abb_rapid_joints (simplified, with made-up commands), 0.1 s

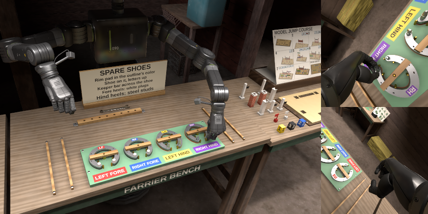R joints 90 66 -72 92 87 -70 6, 524 -356 301, 0 1 -100, 94 35 0, 10, tips 17 29 106, 17 65 108, 7 43 74, -10 40 66, -22 39 59. L joints 68 34 -70 57 69 -71 5, 585 279 53, -36 10 -93, -89 26 37, 4, tips 15 -36 124, 23 -58 126, 6 -53 124, -10 -43 56, -22 -42 51. Torso joints 380. Base. Camera 1368 -403 920, -72 37 -59, 41 91 7
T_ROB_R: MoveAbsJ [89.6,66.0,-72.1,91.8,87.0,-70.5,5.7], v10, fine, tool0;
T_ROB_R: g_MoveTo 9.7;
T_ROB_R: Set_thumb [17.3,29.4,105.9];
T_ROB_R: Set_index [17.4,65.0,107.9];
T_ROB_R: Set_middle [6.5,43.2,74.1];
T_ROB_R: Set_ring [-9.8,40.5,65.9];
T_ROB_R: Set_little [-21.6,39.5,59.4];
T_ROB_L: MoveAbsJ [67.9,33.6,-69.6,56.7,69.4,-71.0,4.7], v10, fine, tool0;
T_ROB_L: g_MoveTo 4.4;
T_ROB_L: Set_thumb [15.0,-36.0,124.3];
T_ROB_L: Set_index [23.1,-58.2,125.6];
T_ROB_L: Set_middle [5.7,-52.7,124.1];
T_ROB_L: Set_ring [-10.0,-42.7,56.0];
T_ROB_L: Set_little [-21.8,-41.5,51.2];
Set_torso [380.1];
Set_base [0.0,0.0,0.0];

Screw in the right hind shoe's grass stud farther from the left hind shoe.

T_ROB_R: Set_thumb [17.3,29.5,106.1];
T_ROB_R: Set_index [17.3,64.8,108.0];
T_ROB_R: Set_middle [6.5,43.3,74.3];
T_ROB_R: Set_ring [-9.8,40.5,65.7];
T_ROB_R: Set_little [-21.5,39.5,59.5];
T_ROB_L: MoveAbsJ [68.3,30.8,-67.9,50.6,77.1,-73.1,-31.5], v300, fine, tool0;
T_ROB_L: g_MoveTo 0.0;
T_ROB_L: Set_thumb [15.8,-49.9,119.5];
T_ROB_L: Set_index [21.9,-49.3,122.7];
T_ROB_L: Set_middle [5.7,-50.6,123.1];
T_ROB_L: Set_ring [-10.2,-43.2,55.8];
T_ROB_L: Set_little [-21.1,-40.7,51.8];
Set_base [-0.1,-0.1,0.0];
